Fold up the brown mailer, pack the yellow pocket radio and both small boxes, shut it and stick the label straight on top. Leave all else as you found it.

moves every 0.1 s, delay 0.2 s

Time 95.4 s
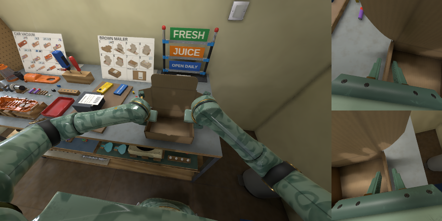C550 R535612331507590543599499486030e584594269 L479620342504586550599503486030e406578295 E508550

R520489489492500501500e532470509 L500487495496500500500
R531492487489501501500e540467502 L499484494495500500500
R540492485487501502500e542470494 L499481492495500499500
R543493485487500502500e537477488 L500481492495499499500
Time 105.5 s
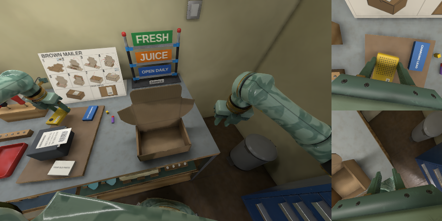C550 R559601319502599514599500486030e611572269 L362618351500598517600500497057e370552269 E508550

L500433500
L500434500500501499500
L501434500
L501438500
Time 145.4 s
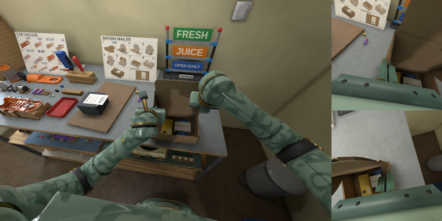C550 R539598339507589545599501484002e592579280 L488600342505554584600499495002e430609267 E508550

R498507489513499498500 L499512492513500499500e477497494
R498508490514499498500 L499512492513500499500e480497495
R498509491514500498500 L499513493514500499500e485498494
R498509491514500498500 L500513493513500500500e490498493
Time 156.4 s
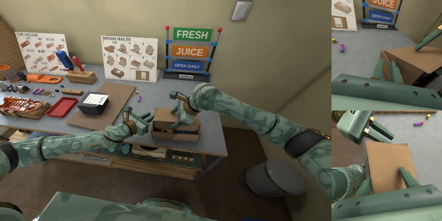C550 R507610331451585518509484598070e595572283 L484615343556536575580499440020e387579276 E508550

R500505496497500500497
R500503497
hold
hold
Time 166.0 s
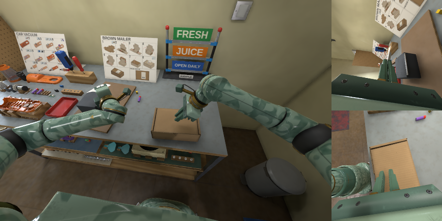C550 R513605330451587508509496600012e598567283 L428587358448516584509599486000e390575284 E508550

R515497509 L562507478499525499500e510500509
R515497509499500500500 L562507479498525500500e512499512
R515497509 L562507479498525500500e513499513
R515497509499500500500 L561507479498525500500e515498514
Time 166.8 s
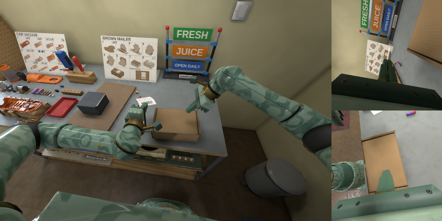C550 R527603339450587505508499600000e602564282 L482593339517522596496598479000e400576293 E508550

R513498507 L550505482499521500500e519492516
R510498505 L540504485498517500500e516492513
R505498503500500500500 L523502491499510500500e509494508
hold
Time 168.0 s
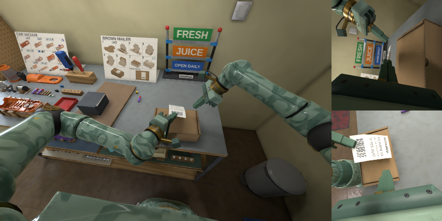C550 R535601344450587504508500600000e603562282 L512598328555524580486597480000e412573301 E508550

L499524493e503510495
L500521491e504509496
L500515491
L499510492
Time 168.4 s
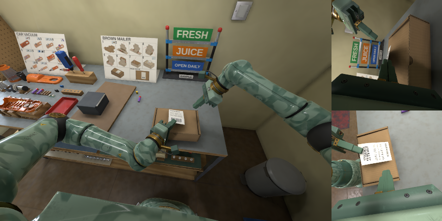C550 R535601344450587504508500600000e603562282 L511608327555524580486597480000e413578299 E508550

L499505496
hold
hold
R490504500 L500499499
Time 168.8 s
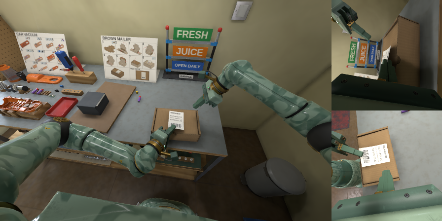C550 R535601344450587504508500600000e603562282 L511614324555524580486597480000e413580297 E508550

R479508501
R471511502
R467513502
R468512502
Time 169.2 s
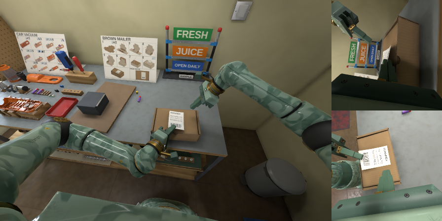C550 R532602344450586504508500600000e600563283 L511614324555524580486597480000e413581297 E508550

R473511502
R480511501
R487512500
R494513500
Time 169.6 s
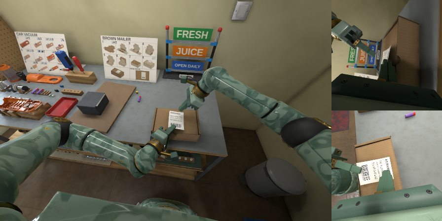C550 R517608345450587504508500600000e591566287 L511614324555524580486597480000e413581297 E508550

R498515500
R500514499
R500511499
R500508499
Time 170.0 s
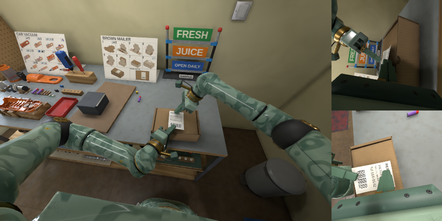C550 R513614345450587504508500600000e587570287 L511614324555524580486597480000e413581297 E508550

hold
hold
L500499499500500500513
L499497498499500501500
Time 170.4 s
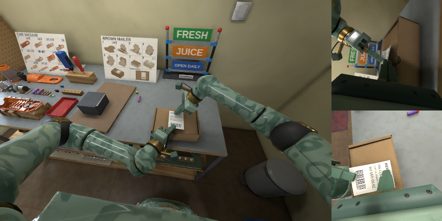C550 R513616346449586505509499600000e587571287 L511614324555524580487597480000e413581298 E508550

L494496492498500502500
L490497488497500503500
L490498488496500502500
L490497492497499502500
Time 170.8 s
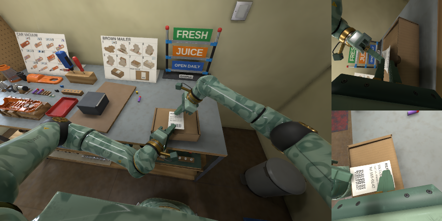C550 R513616346449586505509499600000e587571287 L510613323555525580485597479013e412580297 E508550

L487496499497496502500
L483495506497493501500e492497498
L476492513497490501500
L470490518497487502500
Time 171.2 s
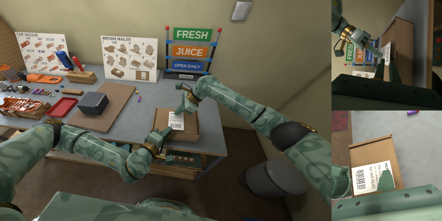C550 R513616346449586505509499600000e587571287 L505612319552531579483595474013e408580295 E508550

L468490519497487502500
L472491517498488502500
L484495510499492501500
L495499504
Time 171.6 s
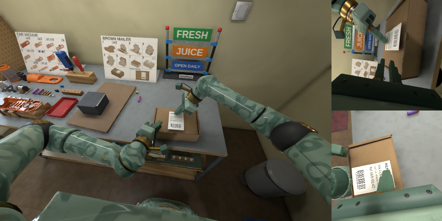C550 R513616346450586505509499600000e587571287 L493608326537536585486593467013e402578293 E508550

hold
hold
hold
hold
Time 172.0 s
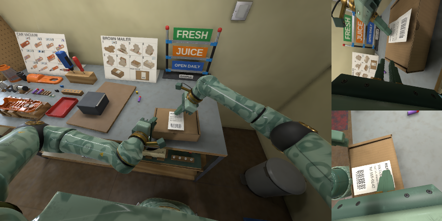C550 R513616346450586505509499600000e587571287 L489606328531537587487593465013e401578292 E508550

hold
L500500501
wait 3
R500503500
R500499500
R500495499
R500491496
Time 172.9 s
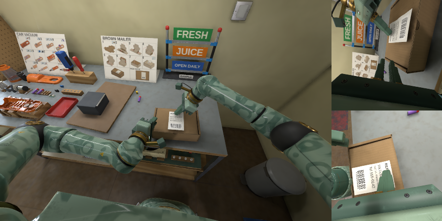C550 R513616346450586505509499600000e587571287 L489606328531537588487593465013e401578292 E508550

R499493489
R498498484
R499500482
R499501483
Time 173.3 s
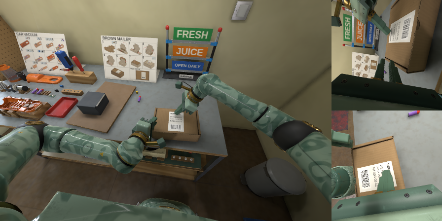C550 R513614343450587505509500600000e589570287 L489606328531537587488593465013e401578292 E508550

R499504488
R499507493 L500500500
R500510498
R500509499
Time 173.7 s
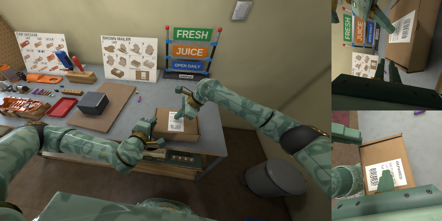C550 R513614337450587505509499600000e592571284 L489606328531537587487593465013e401578292 E508550

R500502499
R500497498
R500493497
R500490495
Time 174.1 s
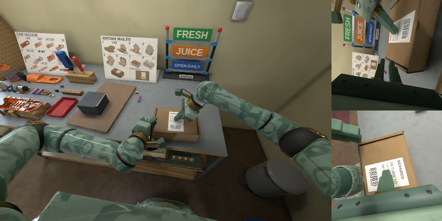C550 R513616336450586505509499600000e592572284 L489607328531537588487593465013e401578292 E508550

R499493489
R498497484
R498500482
R499501483
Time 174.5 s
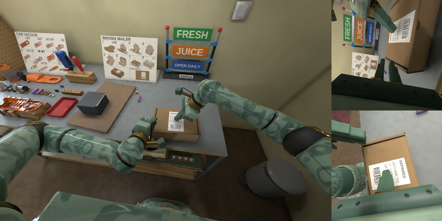C550 R513614334450587505509500600000e594571283 L489607328531537587487593465013e401578292 E508550

R499504488
R499508494
R500510498
R500509499
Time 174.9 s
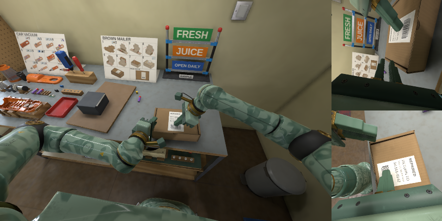C550 R512614327450587505509499600000e597572281 L489607328531537587487593465013e401578292 E508550

R500498499
R500488499
R500480501
R500479500
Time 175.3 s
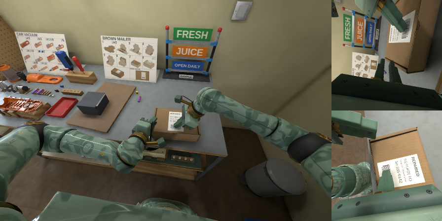C550 R512616326450587505509500600000e597573280 L489607328531537587487593465013e401578292 E508550

R500487499
R500496500
hold
hold
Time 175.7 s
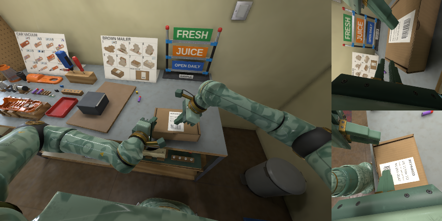C550 R512609326450587505509500600000e598569282 L489607328531537587488593465013e401578292 E508550

R513492499500500500540 L494491501500500500540e494490503
R527485499500500500540 L487481504500500500540
R538480499500500500540 L480477508500500500537
R544478499499500500530 L473478511
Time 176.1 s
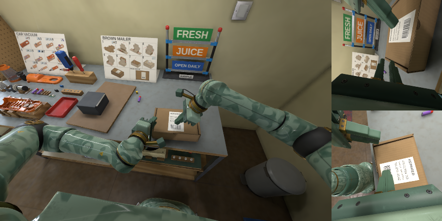C550 R514608326450587504508500600013e600569281 L488605328531537587488593465028e400576292 E508550

R546475499 L468480513
R546476499 L468483514
R541479499 L472486513
R532484499 L477489510
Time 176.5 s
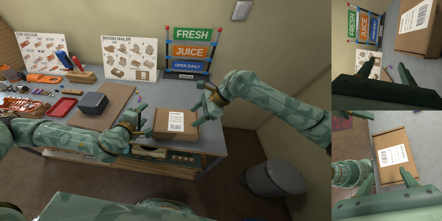C550 R532598326450587504509500600070e612562275 L477596333531538587487593464065e388565289 E508550

R518491499 L487494505
hold
hold
L500500500
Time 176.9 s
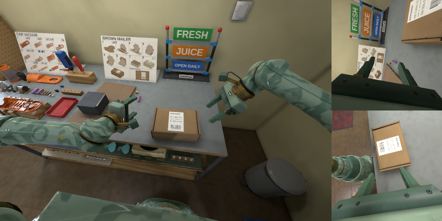C550 R546592326450587504509500600070e619557269 L467592337531538587487593465065e379557283 E508550

hold
R500499500
hold
hold
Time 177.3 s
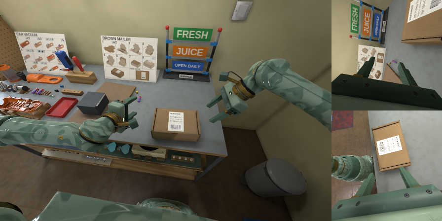C550 R546592326450587504508500600070e619556269 L467592337531538587487593465065e379557283 E508550

hold
hold
hold
hold
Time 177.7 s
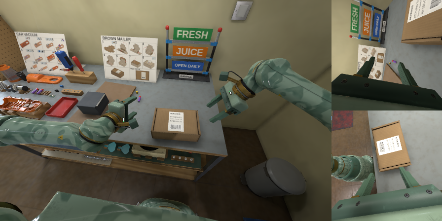C550 R546591326450587504508500600070e619556269 L467592338531538587487593465065e379557283 E508550

hold
hold
hold
hold
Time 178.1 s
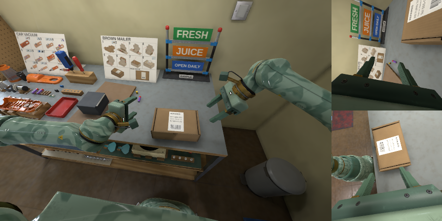C550 R546591326450587504508500600070e619556269 L467592338531538587487593465065e379557283 E508550

done
